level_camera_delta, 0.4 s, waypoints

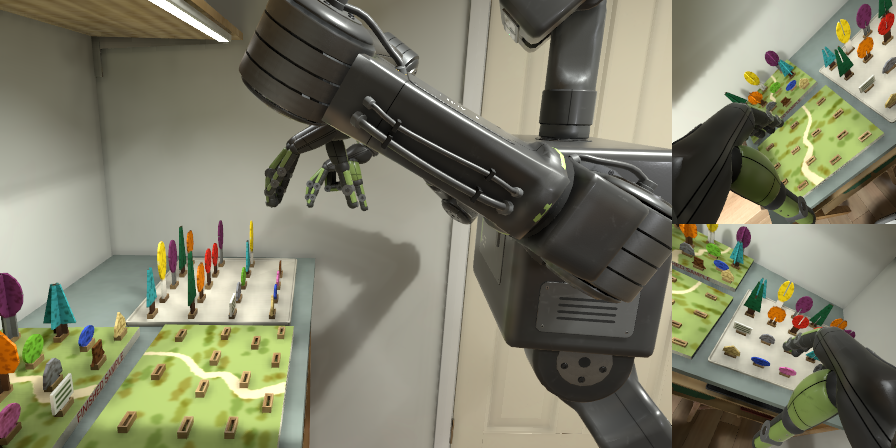R 8 210 1041, -5 98 -20, -100 -3 9, 96, tips 15 -12 123, 24 105 124, 6 106 125, -10 40 66, -22 39 60. L -30 139 724, 0 100 0, 99 0 -13, 96, tips 15 12 123, 21 -106 124, 4 -106 125, -13 -107 122, -28 -104 102. Base. Camera 1282, 1 24 97, 100 -2 0

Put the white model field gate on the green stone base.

R373517402490485506500t500500500i500500500m499500500r500500500l500500500 L500500500500500500500
